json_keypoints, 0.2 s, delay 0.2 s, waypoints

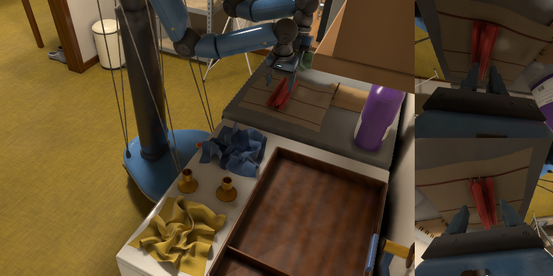R 524 -72 935, 0 21 -98, -100 1 0, 70. L 535 23 955, 0 -26 -97, 100 -1 0, 26. Base. Camera 757 -1108 1610, -33 66 -67, 89 45 0
{"right": {"points": [523.4, -96.5, 1052.0, 568.5, -72.1, 934.6, 478.6, -71.1, 934.7]}, "left": {"points": [535.0, 53.4, 1071.2, 557.8, 22.3, 955.2, 511.6, 22.9, 955.2]}, "base": [0.0, 0.0, 0.000]}

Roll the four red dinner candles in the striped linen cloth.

{"right": {"points": [522.1, -95.3, 1057.0, 568.1, -72.2, 939.7, 478.2, -71.2, 939.1]}, "left": {"points": [534.2, 54.2, 1075.8, 557.3, 22.5, 960.1, 511.1, 23.2, 959.9]}, "base": [0.0, 0.1, 0.000]}
